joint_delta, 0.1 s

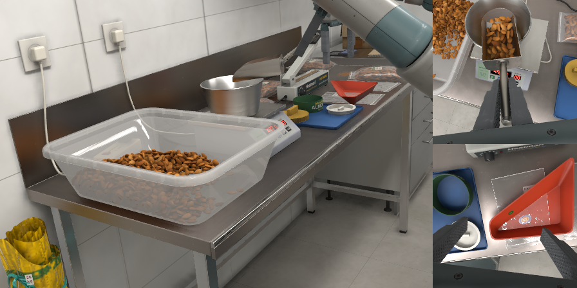R joints 107 23 -96 55 -78 100 -148, 762 -231 169, 0 0 -100, 0 -100 0, 128. L joints 140 34 -108 119 -77 96 -65, 535 213 283, 41 32 -85, 62 -78 0, 14. Torso joints 584. Base. Camera -396 1210 508, 76 -56 -33, -61 -78 -10

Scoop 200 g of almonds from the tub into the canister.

R500499500499500500500500 L487524512399550519392486 B500500500
